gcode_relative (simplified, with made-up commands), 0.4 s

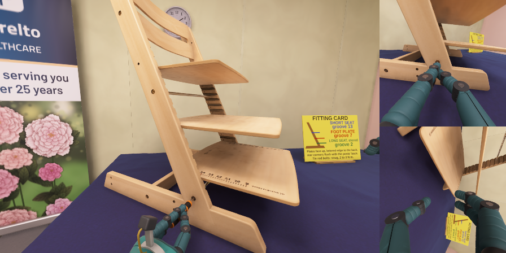R 491 -389 240, 83 25 -49, 47 15 87, 46, tips 0 -32 145, 12 31 147, -12 31 146. L 524 12 99, 90 -43 -2, -43 -90 4, 0, tips 0 -7 147, 12 -12 157, -12 -34 158. Base. Head 0 9. Camera 199 1 361, 99 0 -15, 0 -100 0

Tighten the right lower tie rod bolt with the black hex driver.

T2 G91 G1 X-0.3 Y-1.6 Z-2.3 A5.9 B-3.2 C-0.6 S0.0
T2 M100 (thumb) 0.0 0.5 0.5
